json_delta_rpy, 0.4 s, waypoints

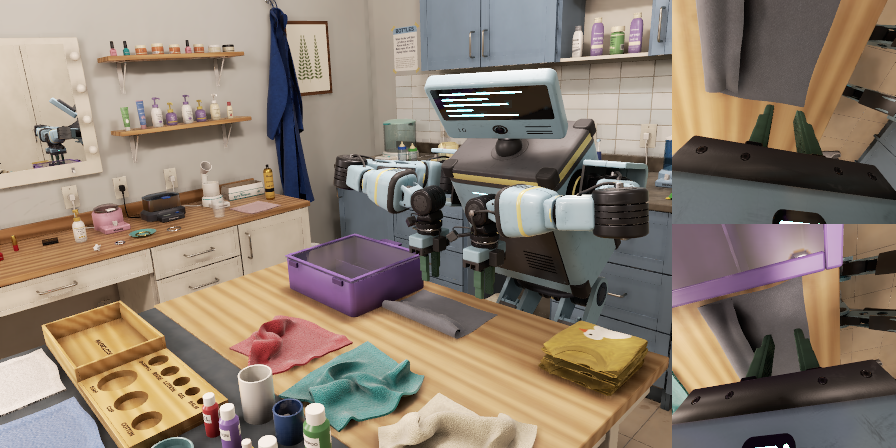R 371 -77 78, -1 0 -100, -100 0 1, 29. L 368 93 77, 1 0 -100, -100 0 -1, 29. Base. Camera 1397 818 619, -60 -75 -27, -77 64 -7

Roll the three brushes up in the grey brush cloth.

{"right": {"position": {"x": -22.1, "y": -4.6, "z": -43.0}, "rotation": {"roll": -0.4, "pitch": -0.3, "yaw": 0.0}}, "left": {"position": {"x": -20.6, "y": -7.6, "z": -42.6}}, "base": {"forward": 0.0, "left": -0.2, "turn_left": 0.0}}
